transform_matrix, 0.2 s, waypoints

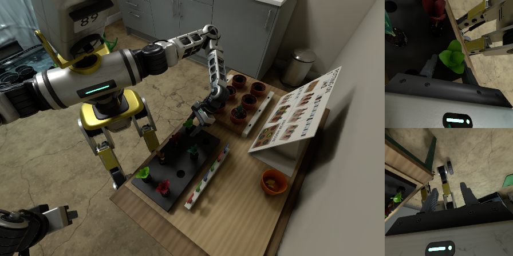R 403 -220 174, -34 2 -94, -6 -100 0, 54. L 223 277 59, -4 -64 -77, -100 7 0, 54. Base. Camera 669 50 748, -52 28 -81, 48 88 0
right matrix: 0.939 -0.065 -0.339 0.403 -0.060 -0.998 0.024 -0.220 -0.340 -0.002 -0.940 0.174; gripper: 0.054
left matrix: -0.053 -0.998 -0.042 0.223 -0.769 0.067 -0.635 0.277 0.637 -0.001 -0.771 0.059; gripper: 0.054
base: 0.000 0.000 0.000

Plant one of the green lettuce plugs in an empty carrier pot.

left matrix: -0.053 -0.998 -0.041 0.223 -0.770 0.067 -0.635 0.277 0.636 -0.002 -0.771 0.059; gripper: 0.032
